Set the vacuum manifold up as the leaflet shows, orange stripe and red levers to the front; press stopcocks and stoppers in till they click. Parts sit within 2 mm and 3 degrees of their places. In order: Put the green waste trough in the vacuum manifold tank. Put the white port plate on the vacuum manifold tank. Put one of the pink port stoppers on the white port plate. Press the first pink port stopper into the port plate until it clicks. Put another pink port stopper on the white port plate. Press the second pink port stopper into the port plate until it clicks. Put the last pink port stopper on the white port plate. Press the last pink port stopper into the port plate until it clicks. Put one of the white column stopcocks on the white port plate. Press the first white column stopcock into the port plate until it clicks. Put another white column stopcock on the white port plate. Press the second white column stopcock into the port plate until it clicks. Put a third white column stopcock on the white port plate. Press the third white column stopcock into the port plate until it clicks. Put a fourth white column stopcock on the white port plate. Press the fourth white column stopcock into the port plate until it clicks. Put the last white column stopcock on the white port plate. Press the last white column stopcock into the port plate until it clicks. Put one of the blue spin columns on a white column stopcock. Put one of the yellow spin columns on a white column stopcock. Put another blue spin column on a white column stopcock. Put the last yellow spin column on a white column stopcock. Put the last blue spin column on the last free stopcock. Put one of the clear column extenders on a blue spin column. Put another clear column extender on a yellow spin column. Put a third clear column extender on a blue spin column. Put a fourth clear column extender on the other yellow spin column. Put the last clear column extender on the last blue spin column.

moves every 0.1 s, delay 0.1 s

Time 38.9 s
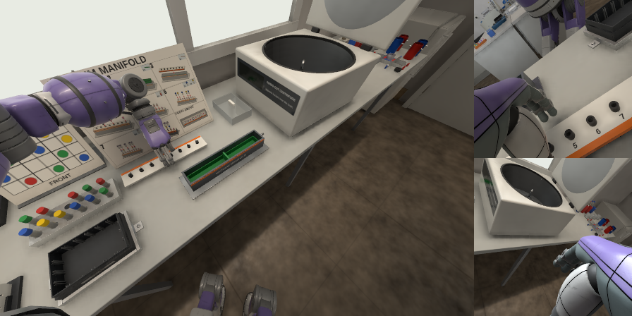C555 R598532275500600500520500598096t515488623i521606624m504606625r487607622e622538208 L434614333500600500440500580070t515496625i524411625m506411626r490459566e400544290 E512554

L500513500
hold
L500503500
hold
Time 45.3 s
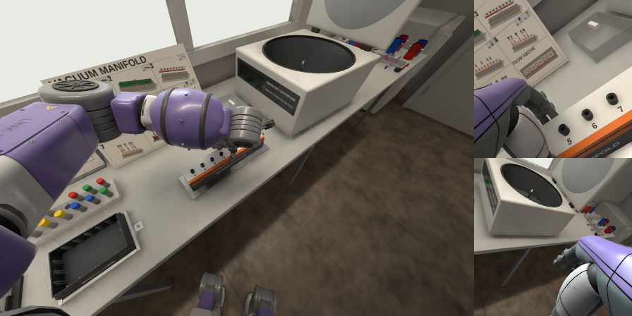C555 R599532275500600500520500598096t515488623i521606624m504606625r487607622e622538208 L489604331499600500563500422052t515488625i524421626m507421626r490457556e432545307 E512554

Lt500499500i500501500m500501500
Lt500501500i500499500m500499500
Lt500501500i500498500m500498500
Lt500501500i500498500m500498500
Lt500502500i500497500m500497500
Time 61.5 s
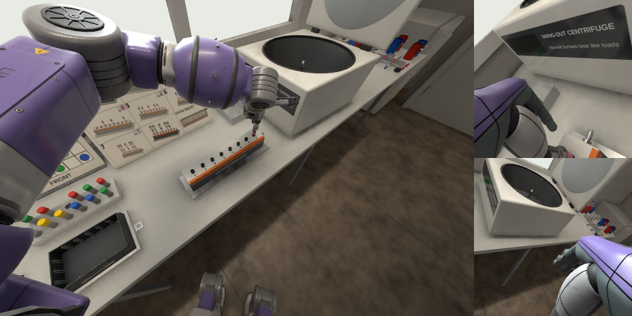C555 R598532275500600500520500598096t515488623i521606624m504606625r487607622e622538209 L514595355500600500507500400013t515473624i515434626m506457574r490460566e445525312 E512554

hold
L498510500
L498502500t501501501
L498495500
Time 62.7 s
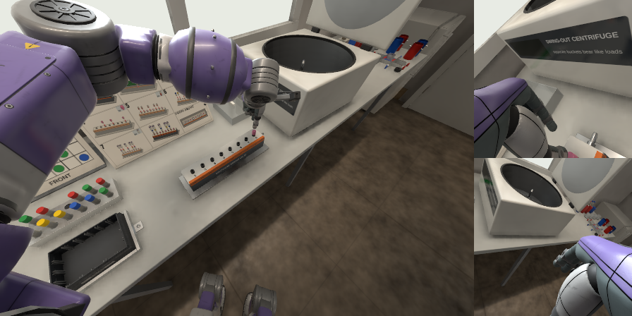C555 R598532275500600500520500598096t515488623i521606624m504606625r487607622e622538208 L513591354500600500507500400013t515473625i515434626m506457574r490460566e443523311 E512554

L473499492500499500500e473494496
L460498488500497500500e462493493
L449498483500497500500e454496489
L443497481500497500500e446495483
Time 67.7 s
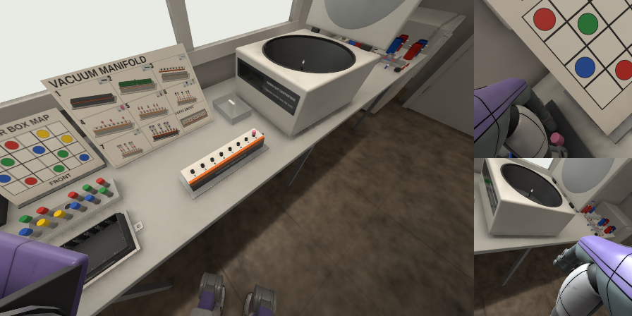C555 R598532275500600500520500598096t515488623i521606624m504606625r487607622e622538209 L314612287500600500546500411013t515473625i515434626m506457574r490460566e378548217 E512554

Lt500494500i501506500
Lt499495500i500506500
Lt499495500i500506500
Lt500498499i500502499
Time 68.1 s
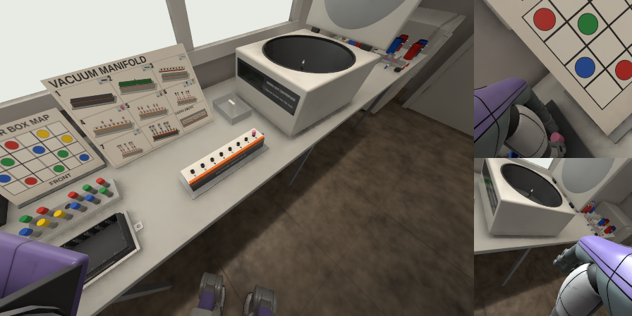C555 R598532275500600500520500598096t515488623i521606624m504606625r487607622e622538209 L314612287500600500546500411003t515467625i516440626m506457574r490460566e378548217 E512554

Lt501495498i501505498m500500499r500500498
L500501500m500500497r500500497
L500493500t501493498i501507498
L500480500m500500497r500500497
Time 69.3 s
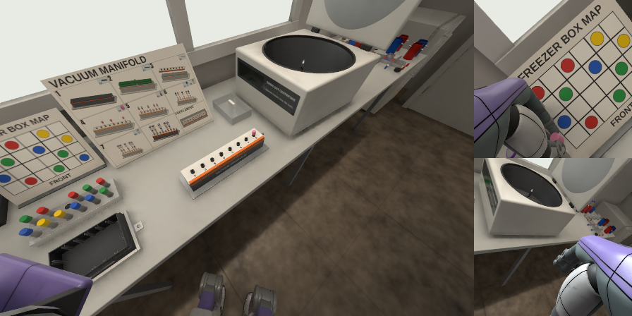C555 R598532275500600500520500598096t515488623i521606624m504606625r487607622e622538209 L340589293499600500546500411002t515466624i516442626m507456568r490459561e380538203 E512554

L562502516e501502498
L563501516e499503503
L562501516500499499500e496502510
L563501516e494503517
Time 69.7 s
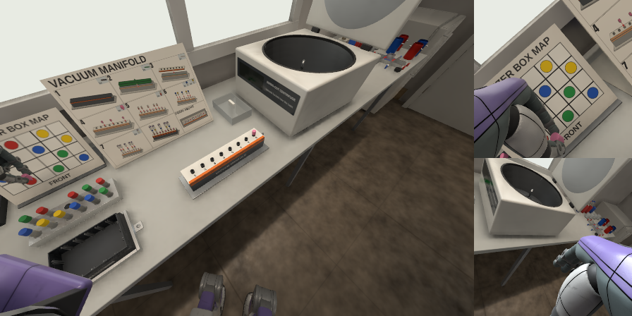C555 R598532275500600500520500598096t515488623i521606624m504606625r487607622e622538209 L366589300499600500547500412002t515466624i516442626m507456568r490459561e379539204 E512554

L562502516e492502525
L562501516e490500532
L563501516e489498541
L563501516e489493551
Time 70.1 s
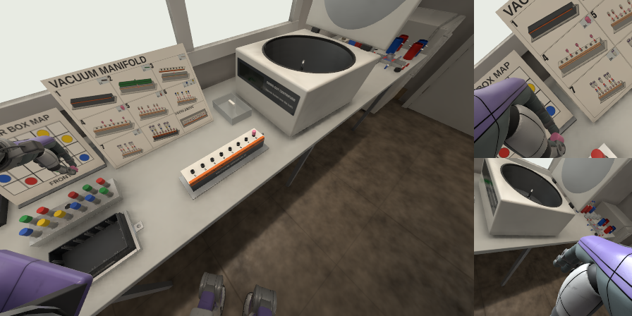C555 R598532275500600500520500598096t515488623i521606624m504606625r487607622e622538209 L392590307499600500547500412002t515466624i516442626m507456568r490459561e375539217 E512554

L563501517e491486563
L563501517e496476575
L561501516
L564501516
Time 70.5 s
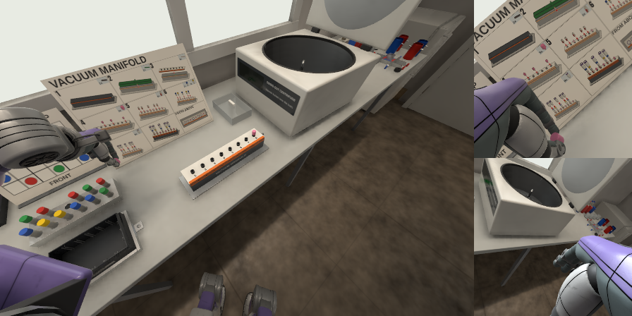C555 R598532275500600500520500598096t515488623i521606624m504606625r487607622e622538209 L419591314499600500547500412002t515466624i516442626m507456568r490459561e374531247 E512554

L564501516
L564501516
L563501516
L564501516e558487567
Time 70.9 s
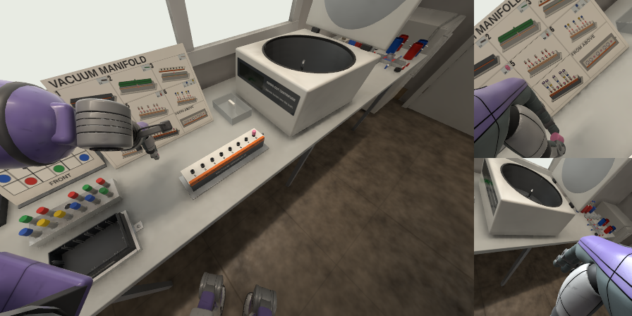C555 R598532275500600500520500598096t515488623i521606624m504606625r487607622e622538209 L445591321500600500547500412002t515466624i516442626m507456568r490459561e390522282 E512554

L564501516e562489557
L563500516500499500500
L563501515e563497538
L561502515e562498529
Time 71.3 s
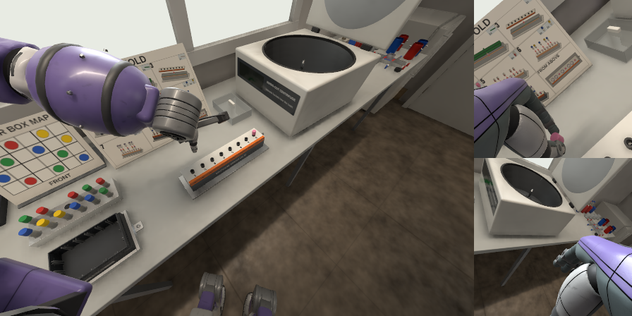C555 R598532275500600500520500598096t515488623i521606624m504606625r487607622e622538208 L471591328499600500549500413002t515466624i516442626m507456568r490459561e416519303 E512554

L553505513e554500520
L540509510e540506513
L523509506e521506506
L509505502e507504502
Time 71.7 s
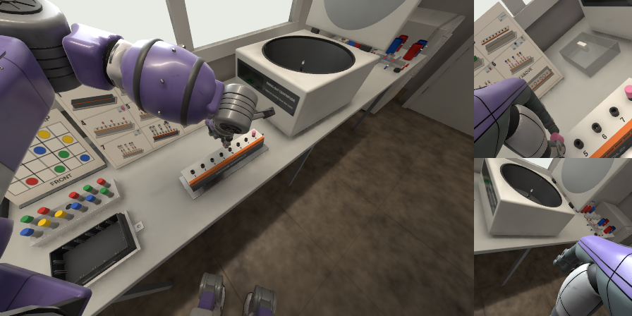C555 R598532275500600500520500598096t515488623i521606624m504606625r487607622e622538209 L491594332499600499548500413002t515466624i516442626m507456568r490459561e434520310 E512554

Le500499500
hold
hold
L499503500501500500500
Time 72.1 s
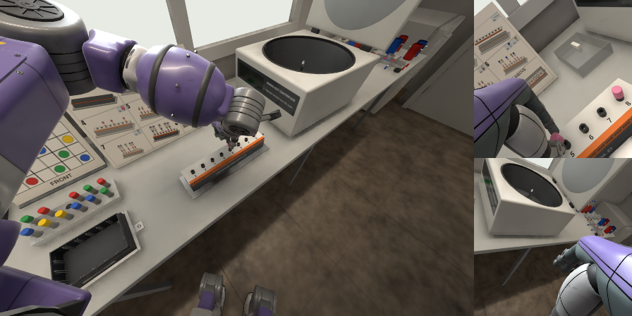C555 R599533275500600500520500598096t515488623i521606624m504606625r487607622e622539209 L493595333500600500548500412002t515466624i516442626m507456568r490459561e435521310 E512554

L500507500502500500500
L500509500
L500507501
L500505500
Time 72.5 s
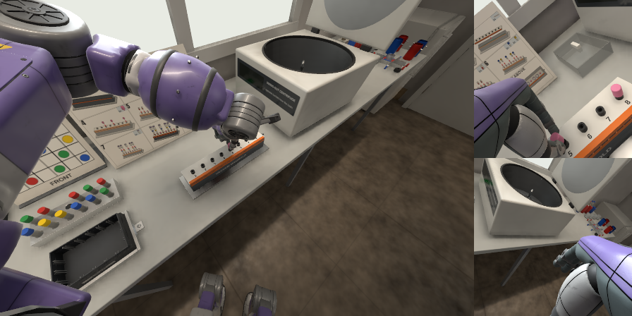C555 R599533275500600500520500598096t515488623i521606624m504606625r487607622e622539209 L493598333500600501548501412002t515466624i516442626m507456568r490459561e435523310 E512554

L500502500
hold
hold
Lt501497499i501503499
Lt500501500i500501500
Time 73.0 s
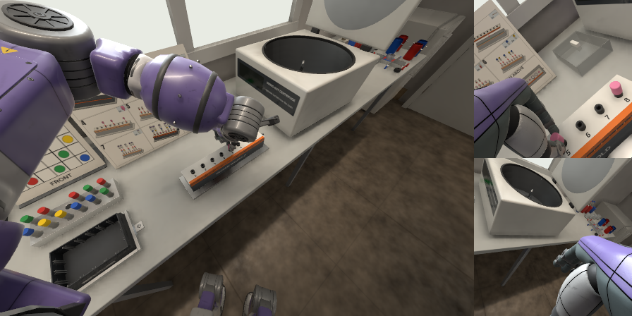C555 R599533275500600500520500598096t515488623i521606624m504606625r487607622e622539209 L493599333500600501548501412003t515466624i516442626m507456568r490459561e435523310 E512554

Li500499500
Lt500501500i500498500
Lt500502500i500497500
Lt500503500i499497500
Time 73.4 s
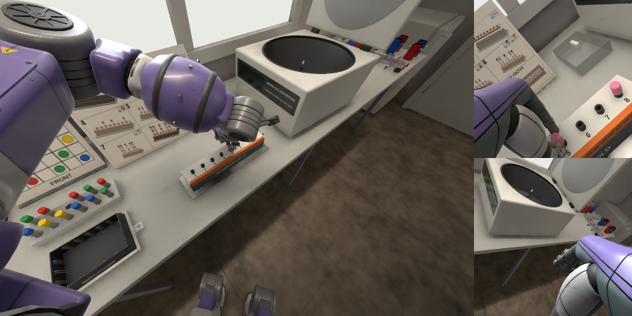C555 R599533275500600500520500598096t515488623i521606624m504606625r487607622e622539209 L493599333500600501548501412005t515468625i516440626m507456568r490459561e435523310 E512554

Lt500505500i499494500m500500502r500501502
Lm500501503r500501503
Lt500502500m500500505r500501504
Lm500500502
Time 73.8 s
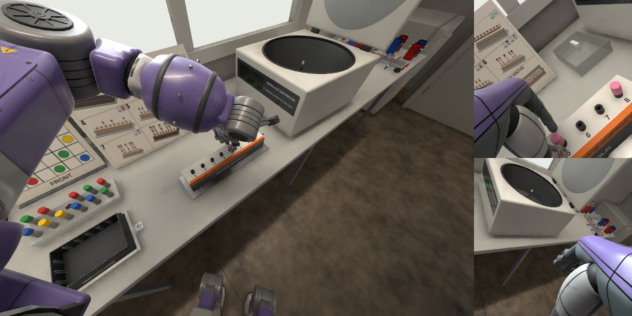C555 R599533275500600500520500598096t515488623i521606624m504606625r487607622e622539209 L493599333500600502548501412012t515473625i515434626m507457571r490460564e435523310 E512554

Lm500500502r500500502
Lm500500502
L500495500
L499487501499500500500
L497485505
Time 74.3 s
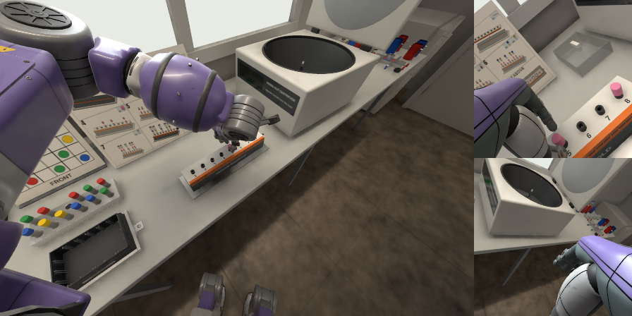C555 R599533275500600500520500598096t515488623i521606624m504606625r487607622e622539209 L493596333500600501548501412013t515473625i515433626m507457574r490460566e435522310 E512554

L494491512
L494499513e495497499
L496505508e499500500
L499507502e499502500
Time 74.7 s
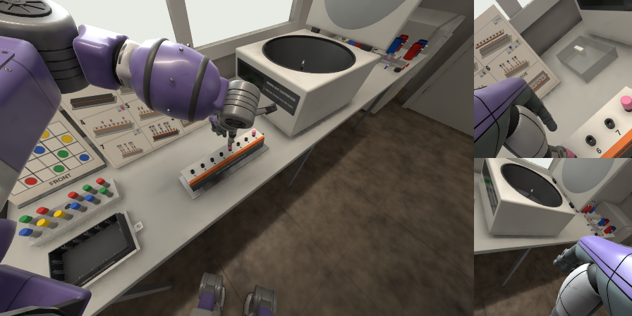C555 R598532275500600500520500598096t515488623i521606624m504606625r487607622e623537208 L490594337500600500548500412013t515473625i515433626m507457574r490460566e433520309 E512554

L500507500e500503500
L499510500e502504501
L499513499499500500500
L499514499
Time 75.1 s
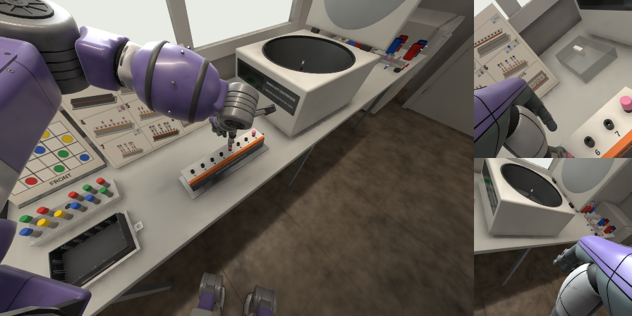C555 R598532275500600500520500598096t515488623i521606624m504606625r487607622e622537209 L491594338501600500548500412012t514472624i515433626m507457574r490460566e432520310 E512554

hold
L498509500t502501501
L498502500
L498495500
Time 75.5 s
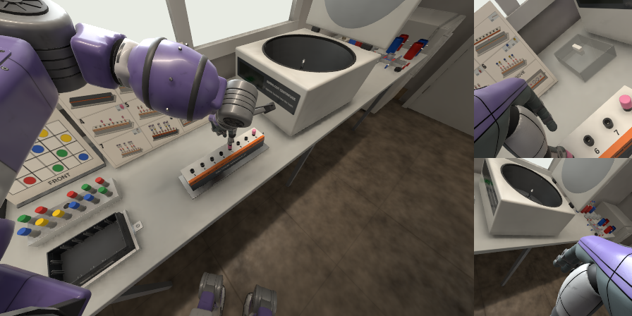C555 R598531275500600500520500598096t515488623i521606624m504606625r487607622e623537208 L490594337501600499548499412013t515473624i515433626m507457574r490460566e432520309 E512554

L500488499
L500487499
hold
Lt499500500
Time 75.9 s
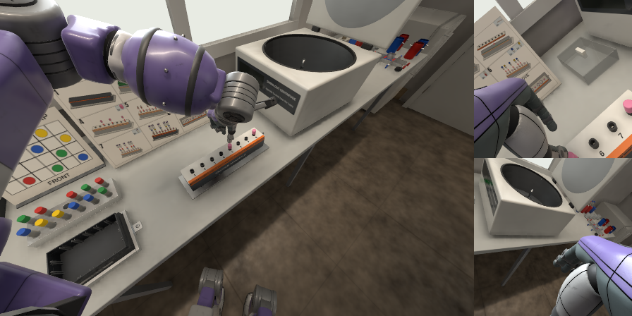C555 R598531275500600500520500598096t515488623i521606624m504606625r487607622e623537208 L490590337500600500548500412013t516473625i515433626m507457574r490460566e431518309 E512554

L501500500
hold
B499501500
B493505500
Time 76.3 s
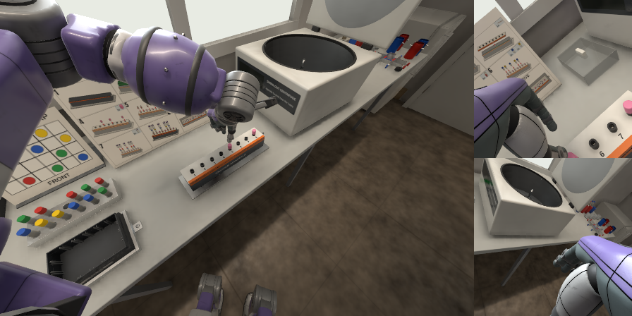C555 R598531275500600500520500598096t515488623i521606624m504606625r487607622e622537208 L490590337500600500548500412013t515473625i515433626m507457574r490460566e431518309 E512554

B485511500
B477518500
B470524500
B463529500
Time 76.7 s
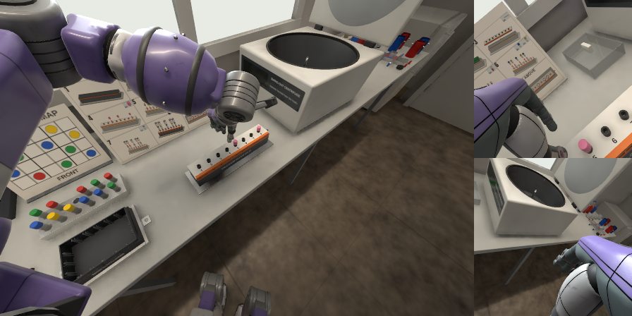C555 R598531275500600500520500598096t515488623i521606624m504606625r487607622e622537208 L490590337500600500548500412013t515473625i515433626m507457574r490460566e431518309 E512554

B459532500
B456534500
B453536500
B453536500
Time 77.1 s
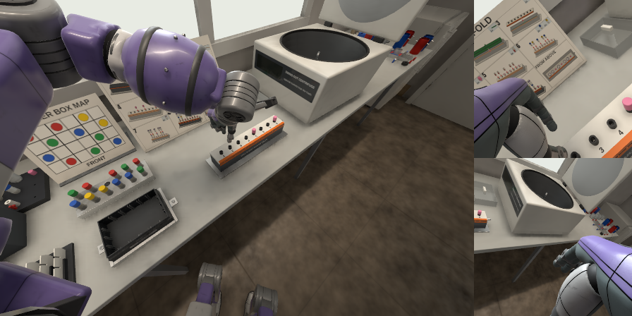C555 R598531275500600500520500598096t515488623i521606624m504606625r487607622e623537208 L490590337500600500548500412013t515473625i515433626m507457574r490460566e432518309 E512554

B453536499
B456534499
B460532500
B465527500
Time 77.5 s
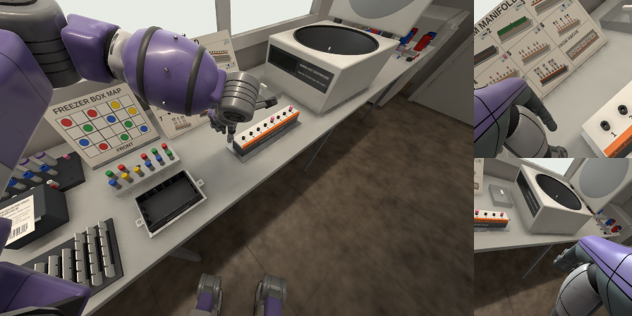C555 R598531275500600500520500598096t515488623i521606624m504606625r487607622e623537209 L491590337500600500548500412013t515473625i515433626m507457574r490460566e432518309 E512554

B470523500
B478517500
B486512500
B493506500
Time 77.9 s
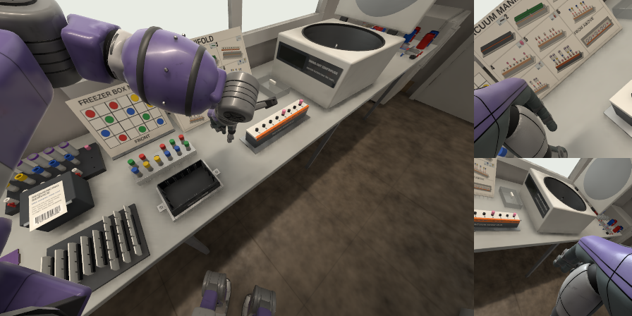C555 R598531275500600500520500598096t515488623i521606624m504606625r487607622e623537209 L491590337500600500548500412013t515473625i515433626m507457574r490460566e432518309 E512554

hold
hold
hold
hold
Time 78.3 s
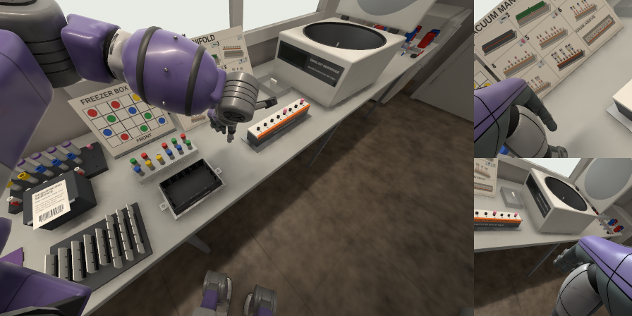C555 R598531275500600500520500598096t515488623i521606624m504606625r487607622e622537208 L490590337500600500548500412013t515473625i515433626m507457574r490460566e431518309 E512554

hold
L487496499500502500500
L471491498500505500500
L455487497500508500500
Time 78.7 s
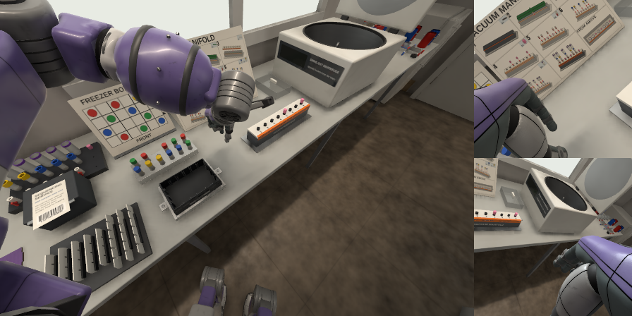C555 R598531275500600500520500598096t515488623i521606624m504606625r487607622e622537208 L485589337500600500545500411013t515473625i515433626m507457574r490460566e425517306 E512554

L445486496500509500500e438491469
L440484496500510500500e434493459
L438483496500511500500e433499449
L440485496500510500500
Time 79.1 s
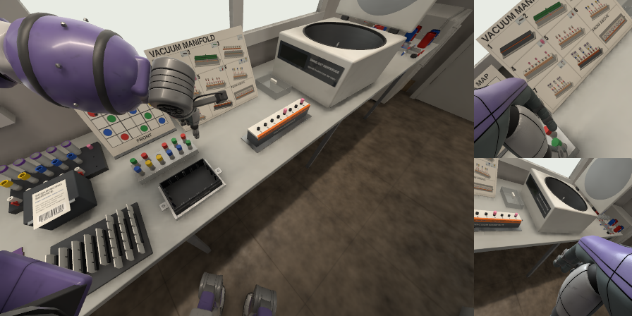C555 R598532275500600500520500598096t515488623i521606624m504606625r487607622e623537208 L461582335500600501532500405013t515473625i515433626m507457574r490460566e398515290 E512554

L439485496499510500500
L439485497499510501500
L439486498500509501500
L438487500500509500500
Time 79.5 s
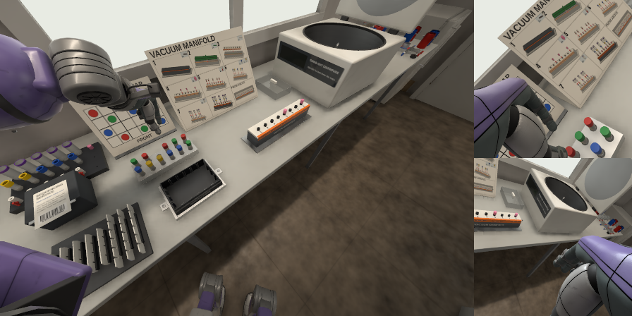C555 R598532275500600500520500598096t515488623i521606624m504606625r487607622e622538209 L435576334500600500518500402013t515473625i515433626m507457574r490460566e379523264 E512554

L438488501500508500500
L438490502500507501500
L438491504500507501500e494517466
L438492506500506501500e497514476
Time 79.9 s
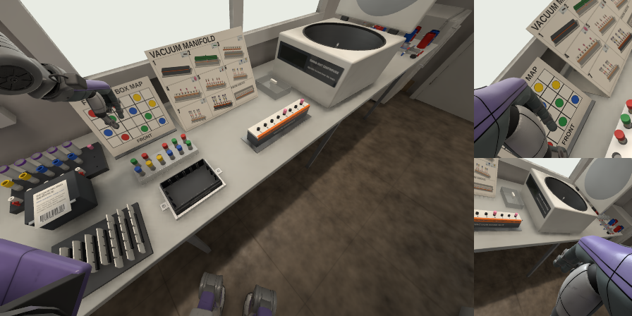C555 R598532275500600500520500598096t515488623i521606624m504606625r487607622e623537208 L409571334501600500507500400013t515473625i515433626m507457574r490460566e374531244 E512554

L438493508500505501500e499509486
L437494510500505501500e500504495
L439496511500504500500
L438498512500503500500
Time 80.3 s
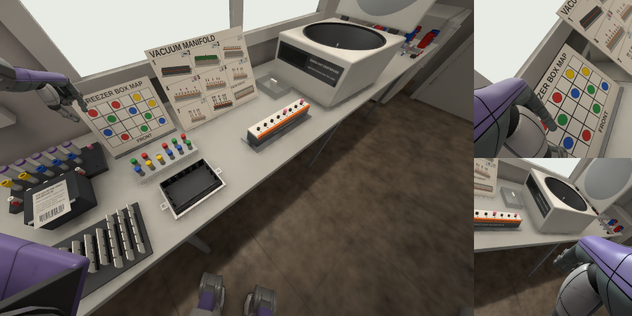C555 R598532275500600500520500598096t515488623i521606624m504606625r487607622e623537208 L383569338501600500500500400013t515473625i515433626m507457574r490460566e373533241 E512554

L440504512500503501500
L448521510500503501500
L461539507
L478552504
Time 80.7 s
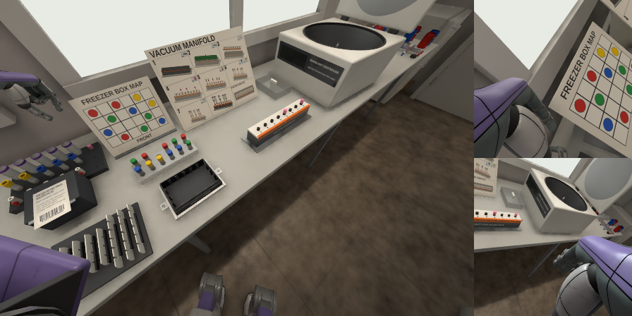C555 R598532275500600500520500598096t515488623i521606624m504606625r487607622e623537208 L362577342501600499496500400013t515473625i515433626m507457574r490460566e374530246 E512554

L492554501e502503505
L499545500501500501500
L501531500
L501517499
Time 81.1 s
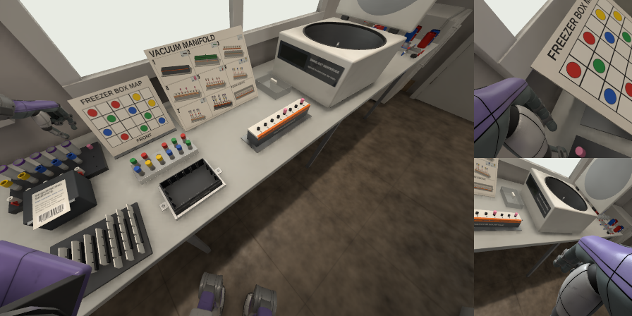C555 R598531275500600500520500598096t515488623i521606624m504606625r487607622e623537208 L359595343500600500496500400013t515473625i515433626m507457574r490460566e374530249 E512554

hold
hold
L500500500
L500502501
L501511501
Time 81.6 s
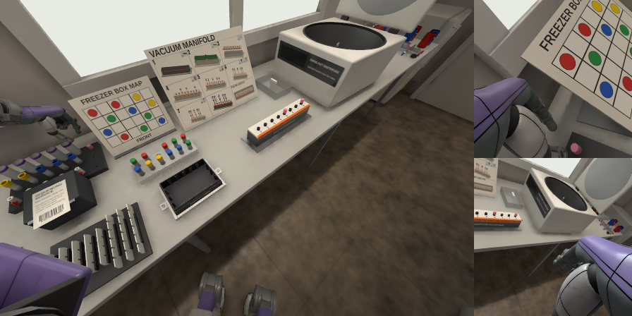C555 R598531275500600500520500598096t515488623i521606624m504606625r487607622e623537208 L359596342500600500496500400013t515473625i515433626m507457574r490460566e374530249 E512554

L502520502
L502526502
L501528502500501500500
L501524501
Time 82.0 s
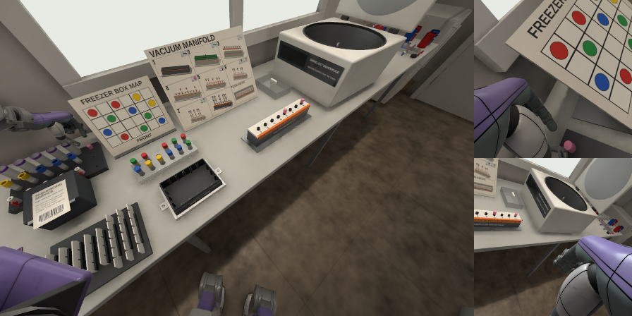C555 R598531275500600500520500598096t515488623i521606624m504606625r487607622e623537208 L360605343500600500496500400013t515473625i515433626m507457574r490460566e375529254 E512554

L501519500
L500510500
hold
hold
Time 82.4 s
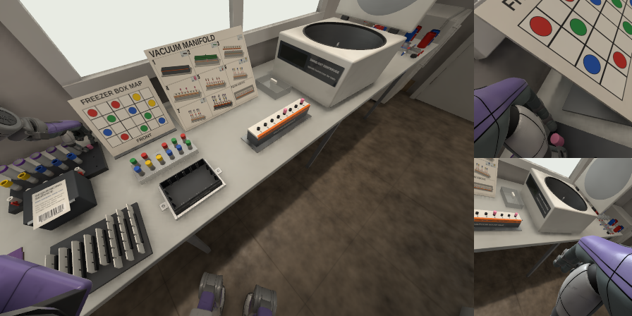C555 R598531275500600500520500598096t515488623i521606624m504606625r487607622e623537208 L360611343500600500496500400013t515473625i515433626m507457574r490460566e376529257 E512554

hold
Lt500493500i500506500
hold
Lt500493500i500507500
Lt500494500i501507500
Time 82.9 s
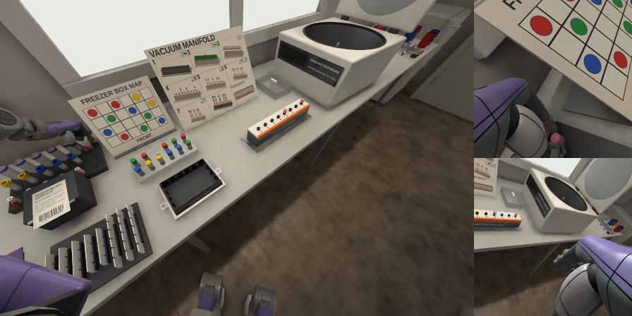C555 R598531275500600500520500598096t515488623i521606624m504606625r487607622e623537208 L360611343500600500495500400005t515467625i515439626m507457574r490460566e376529257 E512554

Lt500499500i501507500
Lt500497499i500503499
Lt501493498i501506498m500500498r500500499
Li501504498m500500497r500500497
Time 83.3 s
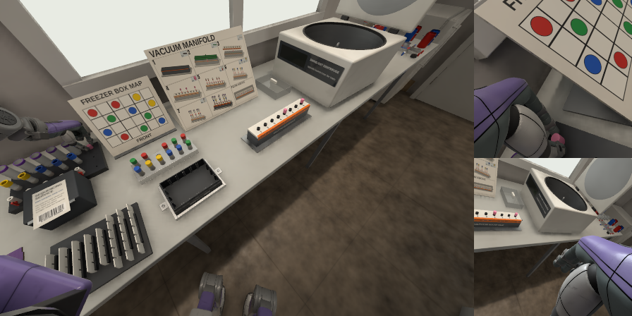C555 R598531275500600500520500598096t515488623i521606624m504606625r487607622e623537208 L360611343500600500496500400003t515467625i516442626m507457574r490460566e376529257 E512554

L501493500t501491498i501507498
L501480500m500500497r500500497
L501463500
L500448500
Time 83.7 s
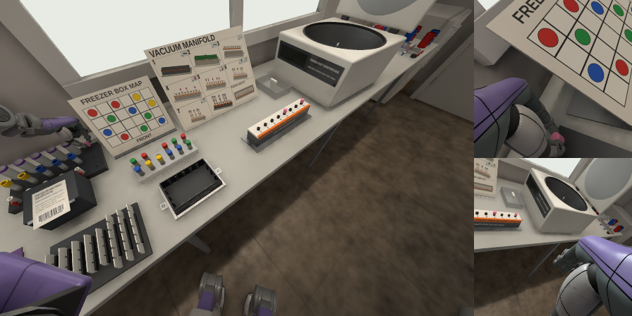C555 R598531275500600500520500598096t515488623i521606624m504606625r487607622e623537208 L361603343500600500495500400002t515466625i516441626m507457570r490460562e375530252 E512554

L499438500m500500498r500499499
L499436500
L503436501
L509437501499500500500
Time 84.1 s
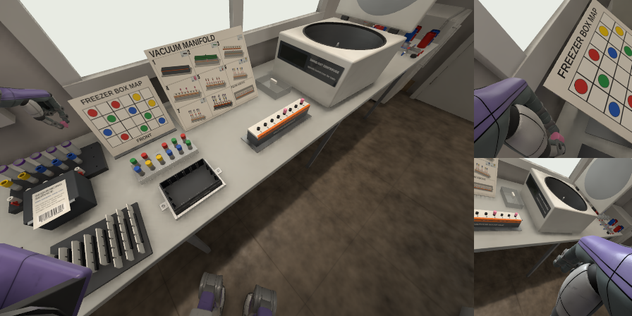C555 R598531275500600500520500598096t515488623i521606624m504606625r487607622e623537208 L361577343500600501496501400002t515466625i516441626m507456569r490459561e374529247 E512554

L524448503
L543470507
L557491509500501500500
L564505509
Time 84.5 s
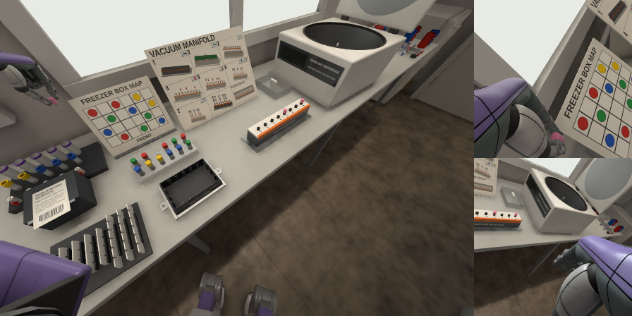C555 R598531275500600500520500598096t515488623i521606624m504606625r487607622e623537208 L376562346500600500496500400002t515466625i516441626m507457569r490459561e374527249 E512554

L565512509
L564513510500501500500
L563513509
L564513509500501499500
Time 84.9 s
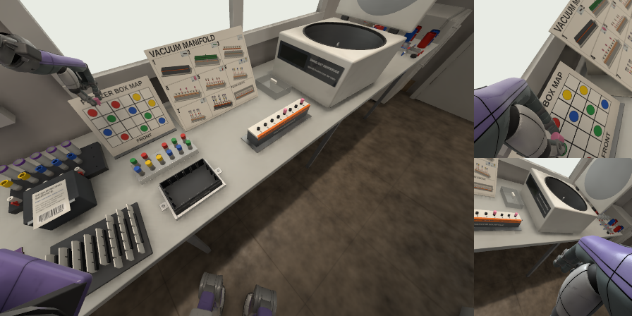C555 R598531275500600500520500598096t515488623i521606624m504606625r487607622e623537208 L403567350499600500494500400002t515466625i516441626m507457569r490459561e376525255 E512554

L565514509
L564513509500501499500
Re500500500 L562513508e518491537
L562513508500501500500e522489539
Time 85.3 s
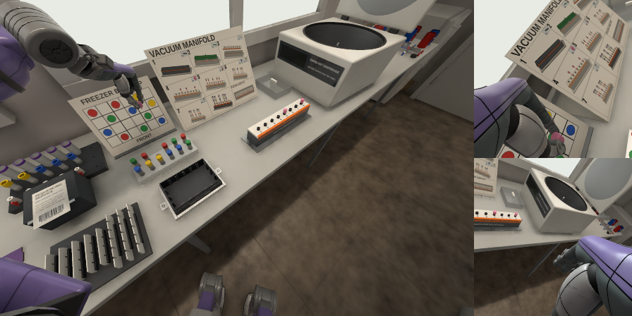C555 R598531275500600500520500598096t515488623i521606624m504606625r487607622e623537208 L430573354500600500493500400002t515466625i516441626m507457569r490459561e382523270 E512554

L563512509
L564513509
L562512509500501499500
L562512509e541498540
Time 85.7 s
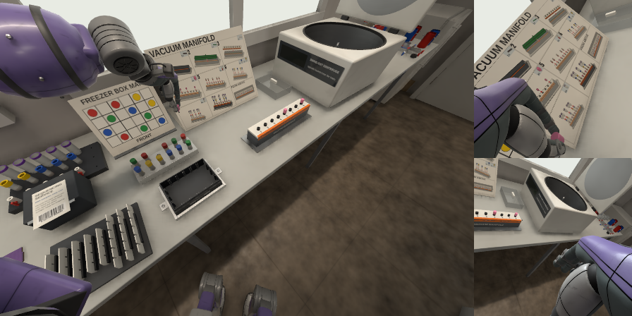C555 R598531275500600500520500598096t515488623i521606624m504606625r487607622e623537208 L457578357500600500492500400002t515466625i516441626m507457569r490459561e395520287 E512554

L563513509e545498538
L564513509
L562513508500501500500
L563512509e553507527
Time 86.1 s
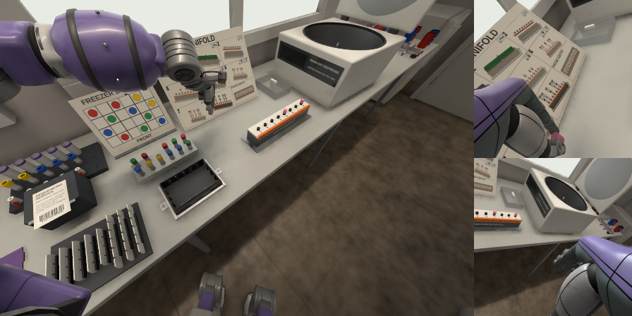C555 R598532275500600500520500598096t515488623i521606624m504606625r487607622e623537208 L484584361500600499491499400002t515466625i516441626m507457569r490459561e415521303 E512554

L562512509e555505522
L564513508501501500500e558509518
L564512509e561509513
L563513509e563512508
